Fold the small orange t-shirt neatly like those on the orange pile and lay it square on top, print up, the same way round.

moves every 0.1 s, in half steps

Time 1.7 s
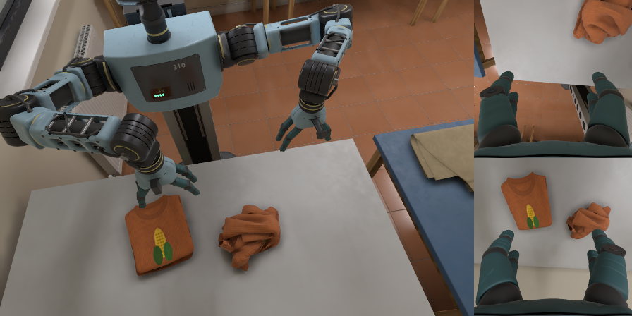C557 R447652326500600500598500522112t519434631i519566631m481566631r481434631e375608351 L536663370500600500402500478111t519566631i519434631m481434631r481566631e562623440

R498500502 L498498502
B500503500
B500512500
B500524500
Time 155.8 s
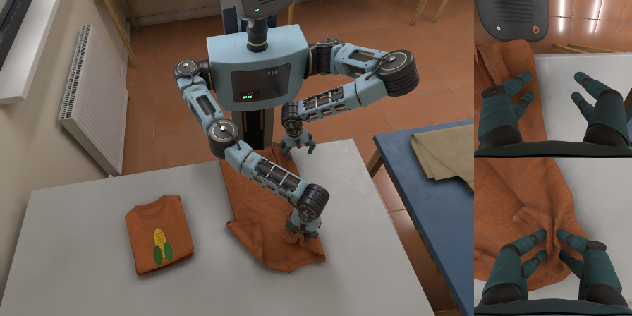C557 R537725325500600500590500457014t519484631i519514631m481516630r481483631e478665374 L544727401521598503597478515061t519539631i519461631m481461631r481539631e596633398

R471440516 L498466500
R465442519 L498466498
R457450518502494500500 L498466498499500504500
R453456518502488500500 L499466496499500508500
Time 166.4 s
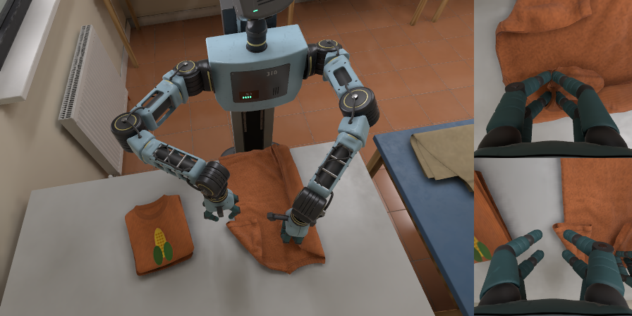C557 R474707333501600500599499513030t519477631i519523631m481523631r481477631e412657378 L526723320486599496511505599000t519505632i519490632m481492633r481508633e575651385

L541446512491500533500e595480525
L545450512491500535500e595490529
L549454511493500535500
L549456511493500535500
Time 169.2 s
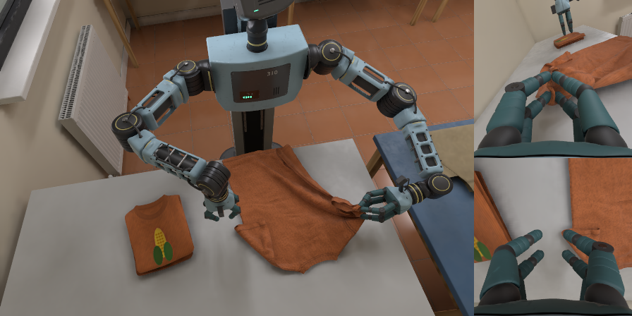C557 R475707333500600500599500513030t519477631i519523631m481523631r481477631e412657378 L582707331404518476483534593000t519504632i519490632m481492633r481507633e622682419

hold
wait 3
L496498501
hold
hold
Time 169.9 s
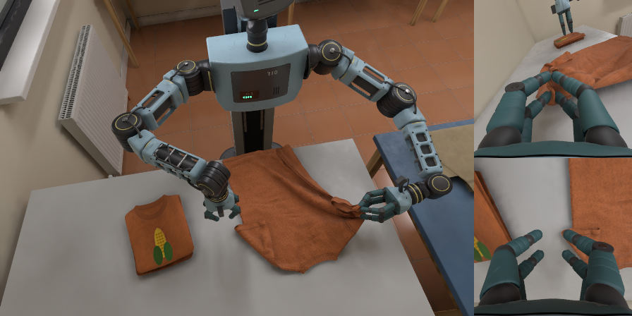C557 R475707333500600500599500513030t519477631i519523631m481523631r481477631e412657378 L582707331404518476483534593000t519504632i519490632m481492633r481507633e622682419

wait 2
L494498501501500496500
L490498501501500492500
L482498498504500486500e498500498
L476498497505500480500e498502498
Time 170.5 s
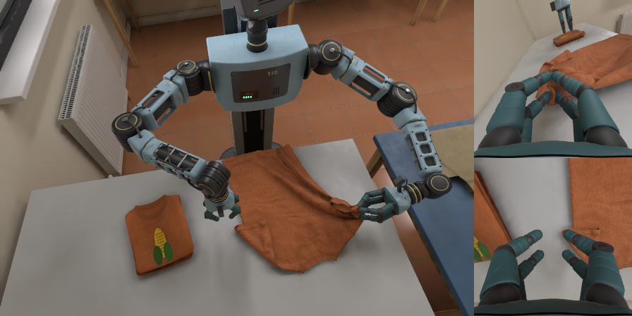C557 R475707333500600500599500513030t519477631i519523631m481523631r481477631e412657378 L581707331405521477485534593000t519504632i519490632m481492633r481507633e622681419

L469498494508498475500e498500498
L465498491508498469500
L461498490509498467500
L459498490509498467500
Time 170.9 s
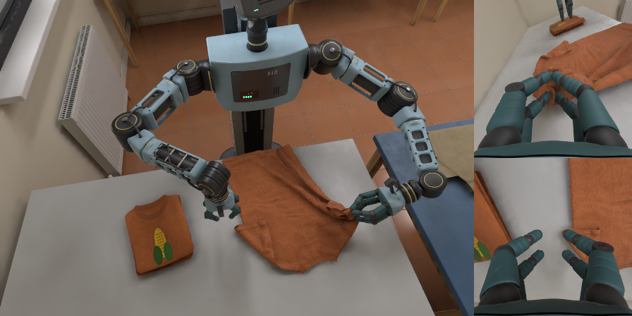C557 R475707333500600500599500513030t519477631i519523631m481523631r481477631e412657378 L576708329410537478489531594000t519505632i519490632m481492633r481507633e622680418

L457500490509498467500
L457502490509498465500
L455502490509498465500
L453504487509498465500
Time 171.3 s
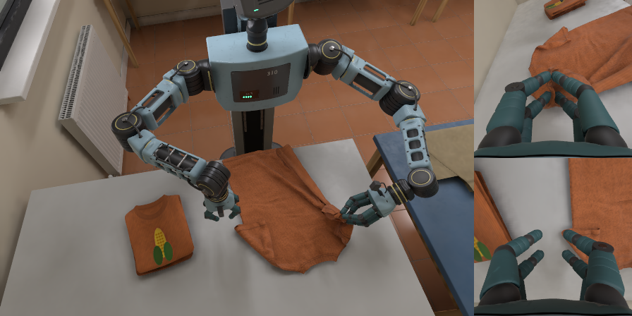C557 R475707333500600500599500513030t519477631i519523631m481523631r481477631e412657378 L570709328417552479493528596000t519505632i519490632m481492633r481507633e621677416

L451508487509498465500
L449512487509498465500
L447514489507498465500
L447518489507498467500
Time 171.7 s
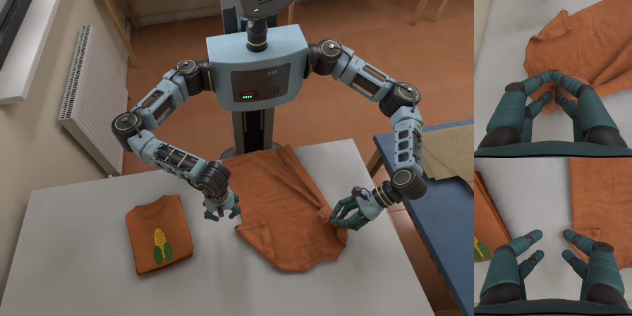C557 R475707333500600500599500513030t519477631i519523631m481523631r481477631e412657378 L562711325431570482498523597000t519505632i519490632m481492633r481507633e618673410

L447520489509498467500
L447524489509498467500
L449524489509498465500
L449524487509498465500e447474448
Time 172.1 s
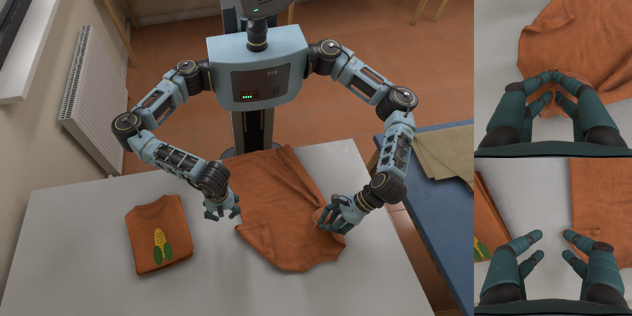C557 R475707333500600500599500513030t519477631i519523631m481523631r481477631e412657378 L554715323445582485501519598000t519505632i519490632m481492633r481507633e612671403

L453524489509498465500
L455524490509498465500
L459524490509498465500
L459524490509498465500
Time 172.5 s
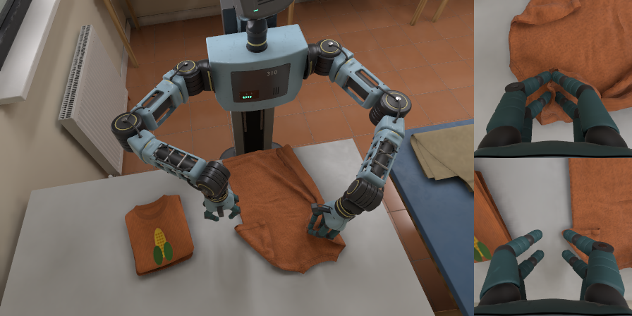C557 R474707333500600500599500513030t519477631i519523631m481523631r481477631e412657378 L547720321462592490503513599000t519505632i519490632m481492633r481507633e603667395

L461524490509498467500
L461526492509498467500
L463528493509498467500
L463528493507498467500
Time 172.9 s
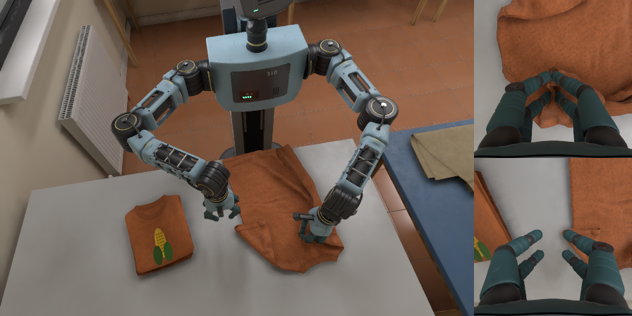C557 R474707333500600500599500513030t519477631i519523631m481523631r481477631e412657378 L541724319479598495504506600000t519504632i519490632m481492633r481507633e591665389

L469526494507498467500
L472524496506498471500
L478518497505498477500
L484514498504500482500
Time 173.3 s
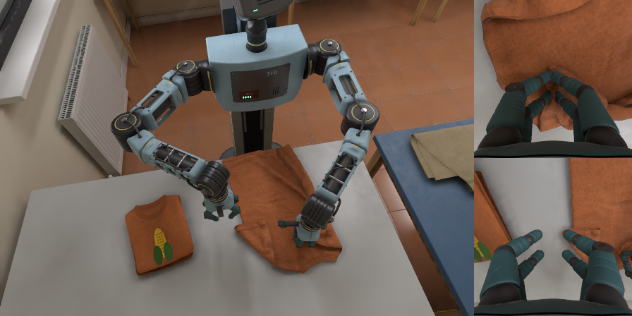C557 R474707333500600500599500513030t519477631i519523631m481523631r481477631e412657378 L536729318496600499504501600000t519504632i519490632m481492633r481507633e578665385

hold
hold
L500500502498500498500
hold
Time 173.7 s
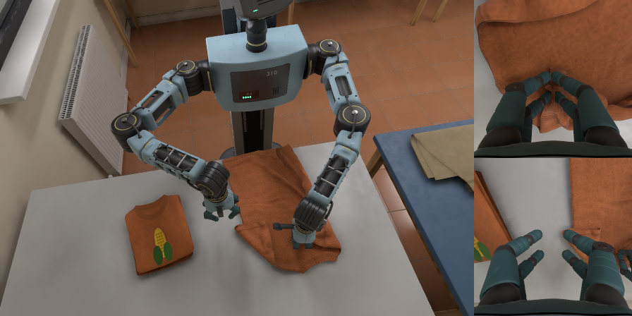C557 R474707333500600500599500513030t519477631i519523631m481523631r481477631e412657378 L535730318500600500504500600000t519504632i519490632m481492633r481507633e573666384

hold
hold
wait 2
L503500505
hold
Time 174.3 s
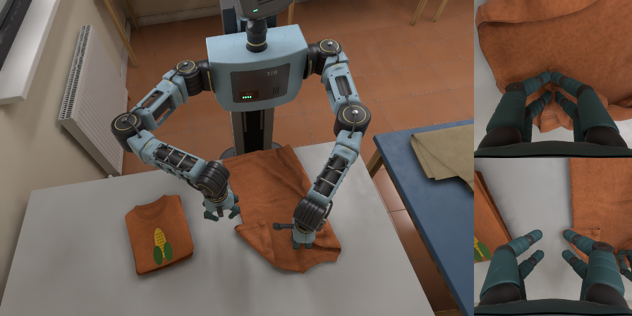C557 R474707333500600500599500513030t519477631i519523631m481523631r481477631e412657378 L535730318501600500504500600000t518503632i519490632m481492633r481507633e573666384

L504500503
Li500541469
hold
hold
R502498502500494500500 L505494505499500504500
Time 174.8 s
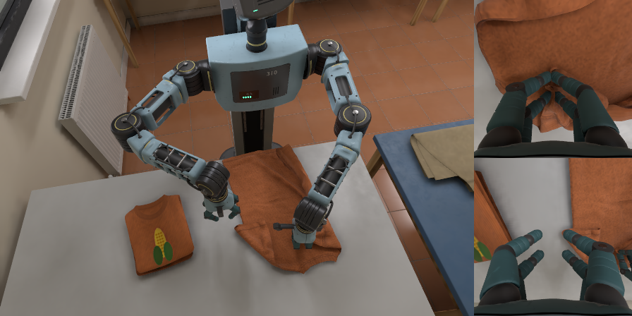C557 R474707333500600500599500513030t519477631i519523631m481523631r481477631e412657378 L535730318501600500504500600000t519503631i519492632m481492633r481507633e573666384

R504498503500490500500 L509490505497500508500
R506500503500482502500 L517484508496500514500
R508500503500474502500 L521478509495500520500
R510500503500466500500 L527472510492500525500
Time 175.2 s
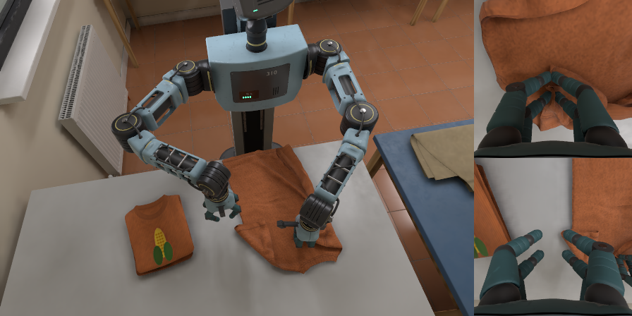C557 R475707333500600500598500522030t519477631i519523631m481523631r481477631e413657377 L537728318495600498504502600000t519503632i519492632m481492633r481507633e580665385

R512500504500460500500 L531470510492500529500e581494526
R514502504500458500500e509498495 L537468513490500531500
R516504504500456500500 L539468513490500531500
R516504502500456500500 L539468513490500531500
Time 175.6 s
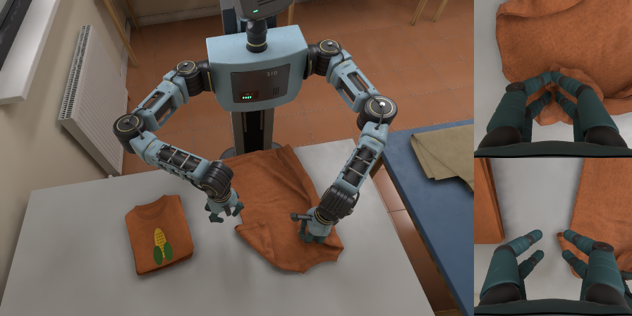C557 R477707333500600501590500543030t519477631i519523631m481523631r481477631e414657377 L542723320479597492503508600000t519503632i519491632m481492633r481507633e593664390

R516504502500456500500 L540472514492500531500i500541468
R516504500500456500500 L540474514491500533500
R516504500498456500500 L542476514491500533500
R516506500498456500500 L542476514489500533500
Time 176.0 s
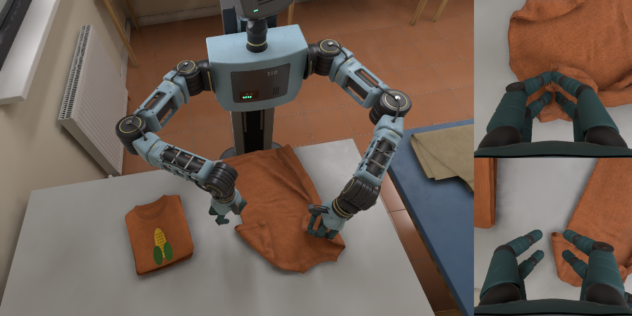C557 R479708333500600501577500564030t519477631i519523631m481523631r481477631e416657376 L548719321462592487501514599000t519503632i519492632m481492633r481507633e605666396

R516506500500456500500 L546478515490500531500
R518508501500456500500 L546478517490500531500
R518508501500456500500 L548480517490500531500
R520508501500456500500 L548480517490500531500
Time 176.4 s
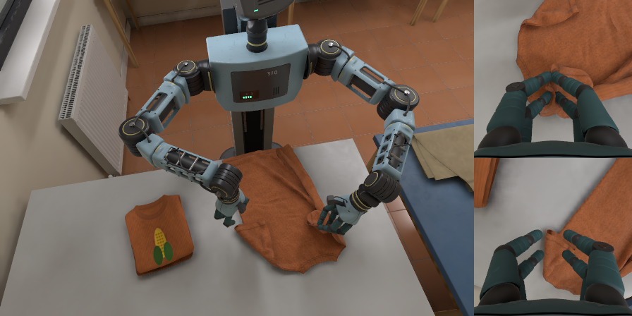C557 R482709333500600501559500581030t519477631i519523631m481523631r481477631e418658374 L555715323447583482498520598000t519503632i519492632m481492633r481507633e614669404

R520510499500456500500e517500492 L550482517489500533500
R522512499500456500500 L550486515491500533500
R523514497500456500500 L548490515491500533500
R523514497498458500500 L546492515490500531500
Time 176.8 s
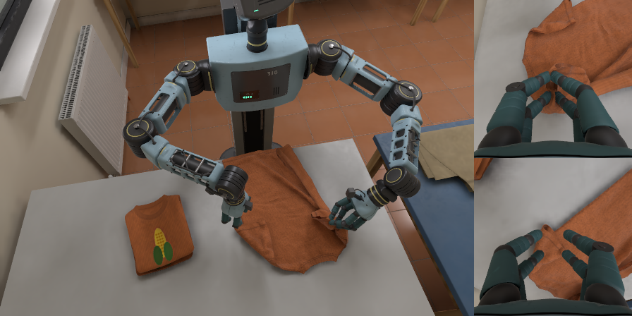C557 R486711333499600501537499593030t519477631i519523631m481523631r481477631e421659373 L563713326433571478494524597000t519502631i519491632m481492633r481507633e620673412

R525516497498458498500 L544494514490500531500
R525518495498456498500 L544498516490500531500
R527520496500456500500 L542500514490500531500
R527520494500456500500 L540500514489500533500
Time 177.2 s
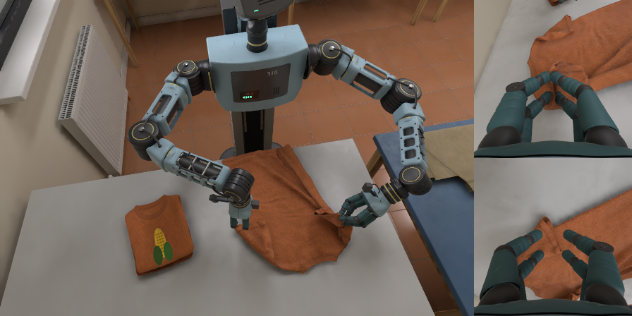C557 R490714332500600500514500599030t519477631i519523631m481523631r481477631e424660372 L570712328422557474490529595000t519502631i519491632m481492633r481507633e623677418

R527520494500456500500 L540500514490500531500
R525520495500460500500 L537500513490500529500
R523518497498464500500 L531500512492502527500
R518516499498472500500 L525500510493500521500
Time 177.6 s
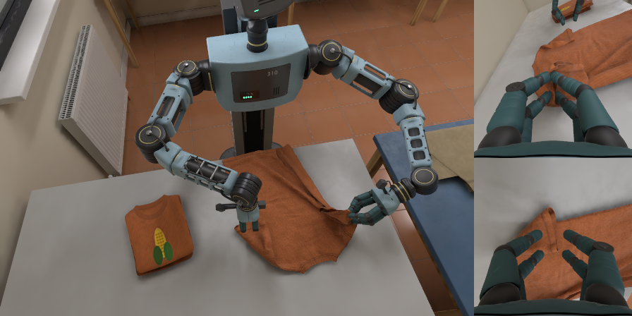C557 R494718331499600501491499600030t519477631i519523631m481523631r481477631e429662370 L576712329414542472485532594000t519502631i519491632m481492633r481507633e624681421

R514512498498478498500 L517500508496500516500
L509500505497500510500
hold
R500500502500498500500
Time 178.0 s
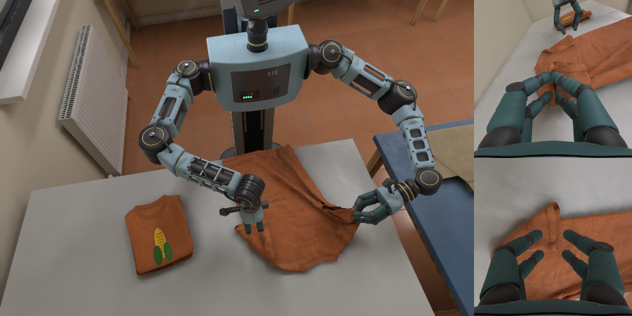C557 R496719330500600500482500598030t519477631i519523631m481523631r481477631e430663370 L578712330411535471483532593000t519502631i519491632m481492633r481507633e623682422

L497498504
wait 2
L498498502
hold
R496498501
hold
R496498501
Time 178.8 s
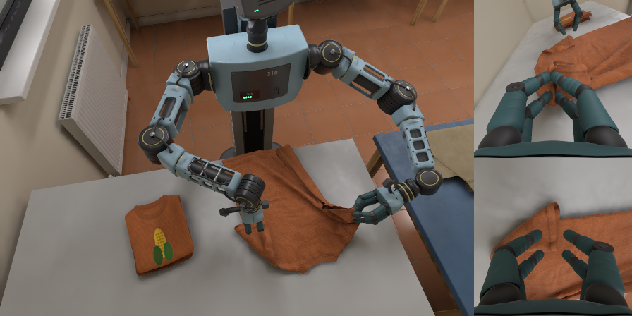C557 R496719330500600500481500598030t519477631i519523631m481523631r481477631e430663370 L578712330411535471483532593000t519502631i519491632m481492633r481507633e623682422

hold
hold
R498504502e500494500
R498510502 Le499494496
R496520501
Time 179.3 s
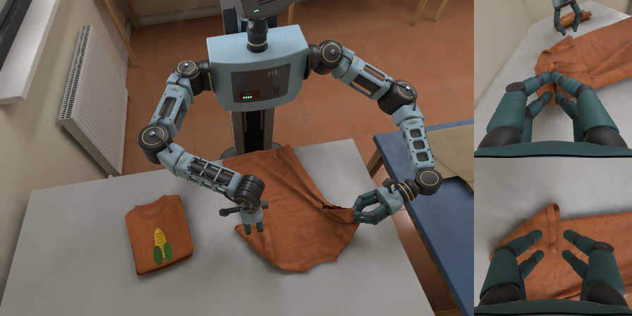C557 R496720330500600500481500598030t519477631i519523631m481523631r481477631e430662370 L578712330411535471483532593000t519502631i519491632m481492633r481507633e623682422

R498528502
R495538503
R495544503
R495544503
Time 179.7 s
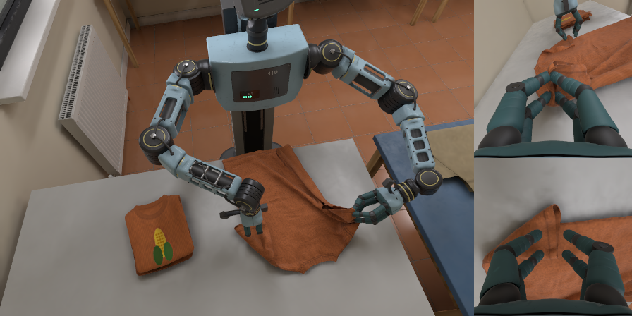C557 R496726330500600500481500598030t519477631i519523631m481523631r481477631e430664370 L578712330411535471483532593000t519502631i519491632m481492633r481507633e624682422

R495540503
R498532502
R498524502
hold
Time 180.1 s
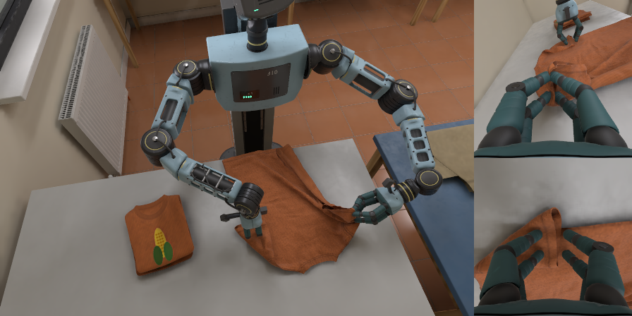C557 R496731330500600500481500598030t519477631i519523631m481523631r481477631e430667370 L578712330411535471483532593000t519502631i519491632m481492633r481507633e624682422

hold
hold
hold
R498502502t500505500i500495500m500495500r500506500
hold
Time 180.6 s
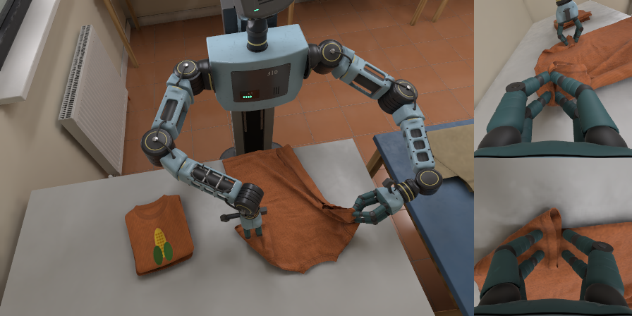C557 R496732330500600500481500598026t519479631i519521631m481521631r481479631e430667370 L578712330411535471483532593000t519502631i519491632m481492633r481507633e624682422

Rt500505500m500495500
R498502500t500505500i500495500m500495500r500506500
Rt500505500i500495500m500495500r500506500
R500500498t500505500m500495500r500506500
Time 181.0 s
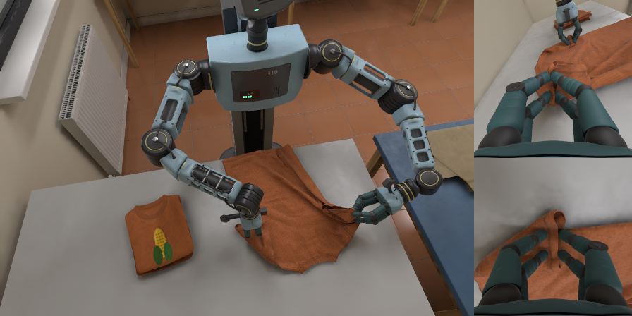C557 R496732330500600500481500598014t519485631i519515631m481515631r481485632e431667370 L578712330411535471483532593000t519502631i519491632m481492633r481507633e624682422

R500500498t500505500i500495500m500495500r500506499
R500500498t500505500i500495500m500495500r500506499
R499500496t500505500m500495500r500506500
R499500496t500505500i500495500m500495500r500505500
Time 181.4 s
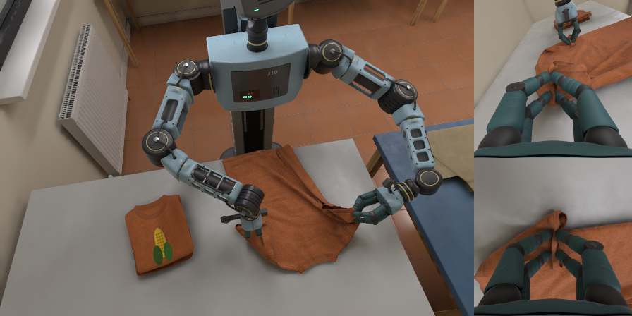C557 R496732329500600500481500598004t519491631i519511631m481510631r481490631e431667370 L578712330411535471483532593000t519502631i519491632m481492633r481507633e624682422

R499500496t500505500i500495500m500495500r500505500
R499500496t500505500i500495500m500494500r500506500
R499502496t500506500i500495500m500494500r500506500
R499502496t500507499i500493499m500492499r500507499
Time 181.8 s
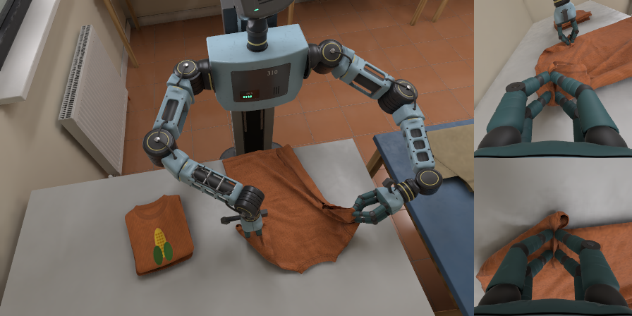C557 R496732328500600500481500598000t519494633i519510633m481509633r481493633e432667370 L578712330411535471483532593000t519502631i519491632m481492633r481507633e624682422

Rt500504498i500495498m500494497r500505498
Rt500514492i500478489m500477488r500521489
R498502498t500524485i500465477m500464476r500534477
Rt500531479i500457467m500456465r500542466
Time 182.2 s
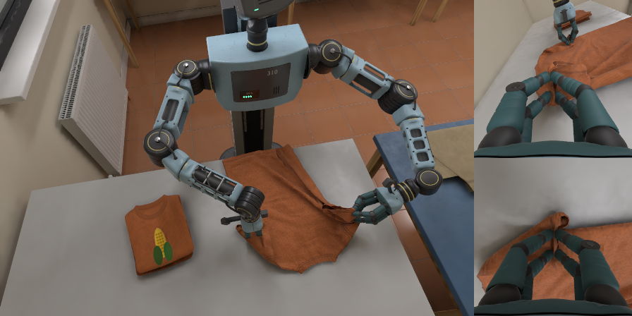C557 R496732328500600500481500598000t519494632i519509632m481509633r481494632e432667369 L578712330411535471483532593000t519502631i519491632m481492633r481507633e623682422

R498502500
Ri500458467r500541466
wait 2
R496492499500506500500
R496482499500514500500
R496474497500520500500
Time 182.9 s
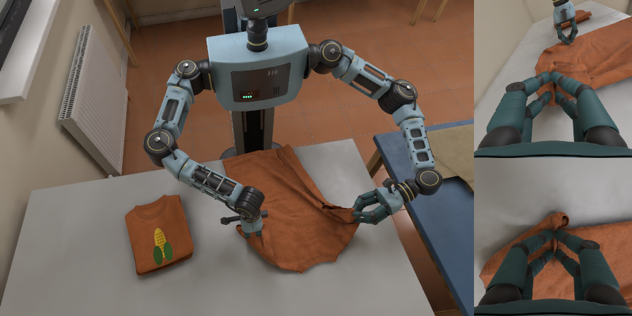C557 R496731328500600500484500599000t519494632i519509632m481509633r481494632e432667369 L578712330411535471483532593000t519502631i519491632m481492633r481507633e624682422

R494470497500522500500
R494472497500522500500
R494476497500524500500
R492482497500530500500
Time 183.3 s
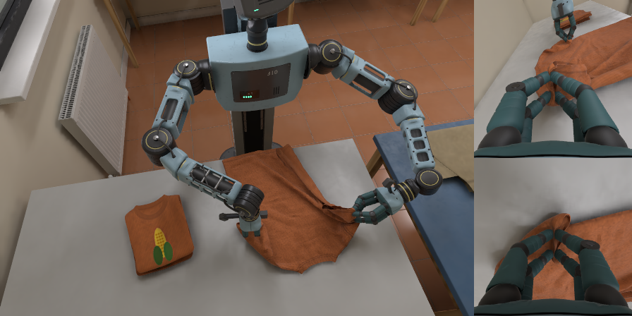C557 R495727327500600500496500600000t519494632i519509632m481509633r481494632e432665369 L578712330411535471483532593000t519502631i519491632m481492633r481507633e624682422

R491486495500536500500
R489490494500542500500
R489490492500544500500
R489492492500544500500
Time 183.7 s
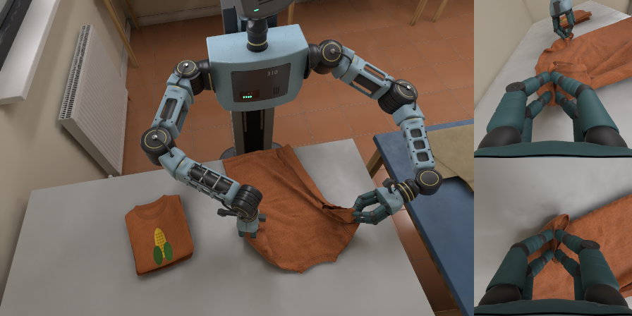C557 R494725326500600501515499599000t519494632i519509632m481509633r481494632e431665370 L578712330411535471483532593000t519502631i519491632m481492633r481507633e624682422

R487492490500544500500
R485492490500544500500e502492498
R483494490500546500500
R483494490498546500500
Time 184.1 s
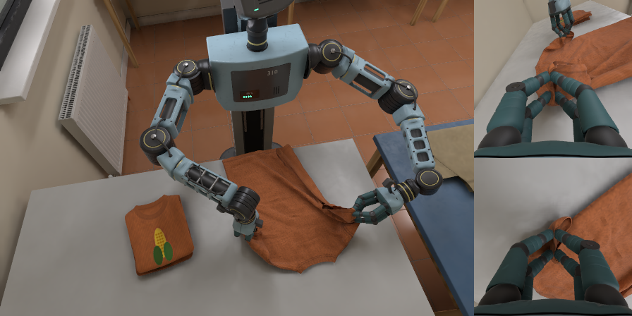C557 R492724324500600501541499591000t519494632i519509632m481509633r481494632e431664370 L578712330411535471483532593000t519502631i519491632m481492633r481507633e624681422

R483494490498544500500
R486494488500544500500
R484496488500544500500
R485498490500544500500t500529480
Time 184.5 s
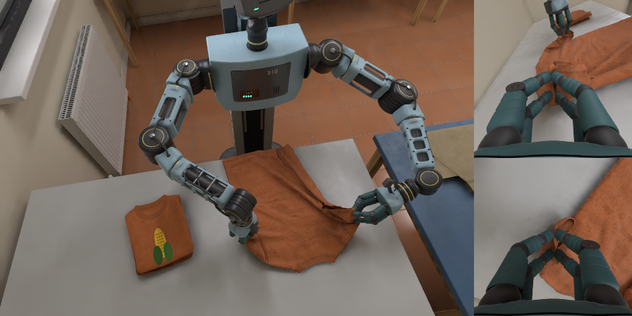C557 R490723322500600500560500580000t518495632i519509632m481508633r481494632e430664370 L578712330411535471483532593000t519502631i519491632m481492633r481507633e623681422

R485498490500544500500
R485500490500544500500
R485500490500542500500
R483504490500542500500
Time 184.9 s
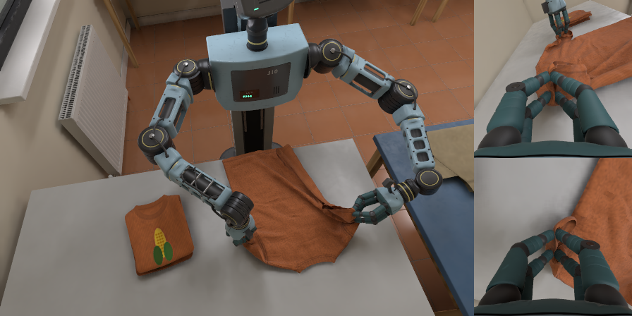C557 R488723320500600500579499561000t518496631i519510633m481508633r481494632e430664370 L578712330411535471483532593000t519502631i519491632m481492633r481507633e623681422

R483504490500542500500
R483508490500540500500
R484508488500540500500e504500499
R484510488500540500500e504500499
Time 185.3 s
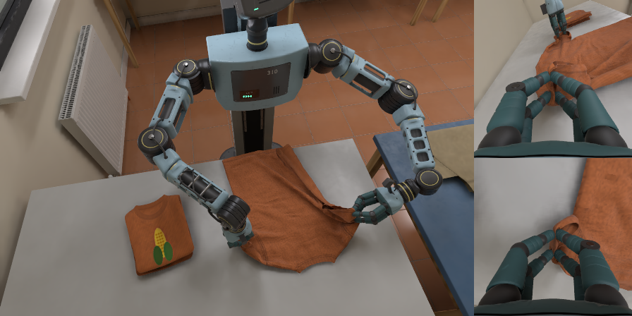C557 R485725318500600501591499541000t519496631i519510633m481508633r481494632e429665370 L578712330411535471483532593000t519502631i519491632m481492633r481507633e623681422

R486512488498540502500t500528481e504500499
R485512490498540502500i500457466
R485512490498540500500
R485512492500542500500
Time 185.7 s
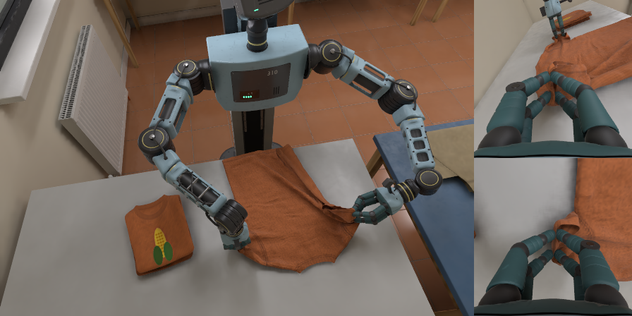C557 R483727316500600500598500520000t519497630i519510633m481508633r481494632e429665370 L578712330411535471483532593000t519502631i519491632m481492633r481507633e624682422

R487512492500542500500
R489510494500540500500
R491508495500540500500t500525483
R492506497500540500500
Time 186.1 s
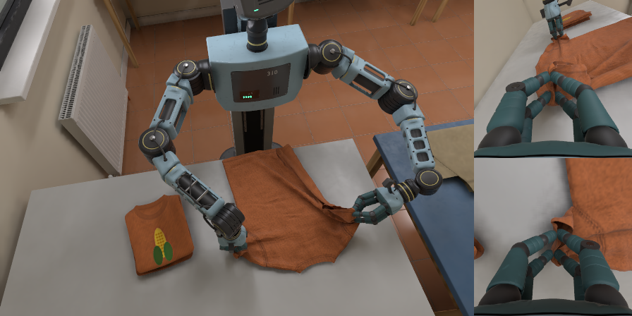C557 R481728314500600500600500497000t518499629i519511634m481508633r481494632e429666370 L578712330411535471483532593000t519502631i519491632m481492633r481507633e624682422

R494504497500538500500
R496502499500528500500i500455465
hold
hold
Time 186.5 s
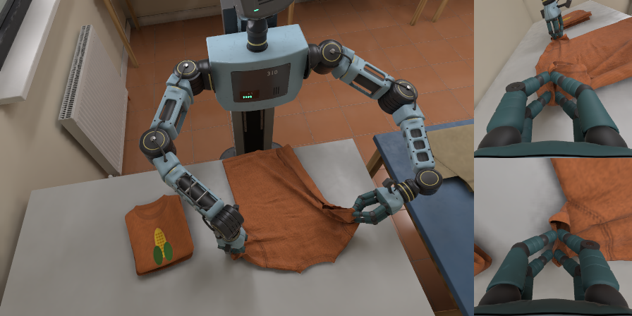C557 R481729314500600500598500480000t518499629i519511634m481508633r481494632e430667370 L578712330411535471483532593000t519502631i519491632m481492633r481507633e624682422

hold
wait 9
L498500500
R496500501500502500500 L498502498
R492500503 L499504496
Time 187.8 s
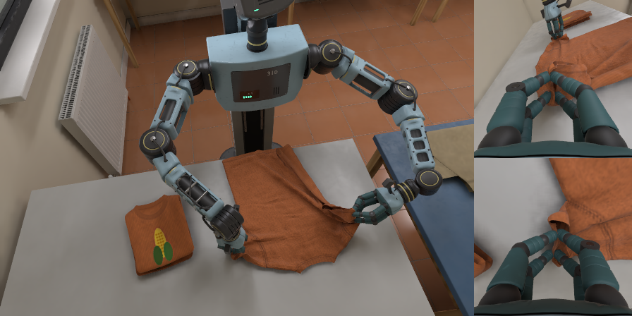C557 R481729314500600500598500479000t518500629i519511634m481508633r481494632e429667370 L578712330411535471483532593000t519502631i519491632m481492633r481507633e623682422

R488500502500504500500 L499508492
R486500502500504500500 L499510490
R486498502500506500500 L500512488
R486498502500506500500 L500514488
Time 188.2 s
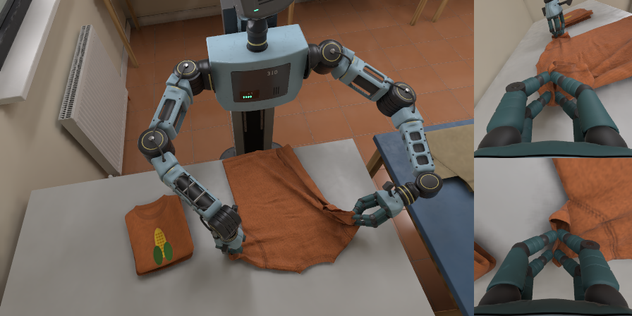C557 R479729314500600501597500477000t518500629i519511634m481508633r481494632e428667370 L578714328411535471483532593000t519502631i519491632m481492633r481507633e622683420

R484498502498506500500 L498514486
R484500502498506500500 L500514486
R484500502 L500514486
R484500502500506500500 L500514486
